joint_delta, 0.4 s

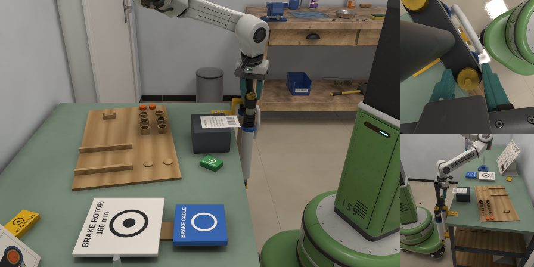R joints 41 76 124 120 -50 -59 -39, 239 -308 108, -17 -16 -97, -69 72 0, 41. Torso joints 596. Base. Camera 840 590 558, -36 -79 -49, -91 42 0

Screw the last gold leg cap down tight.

R455340416521623232078500 T502 B500500500
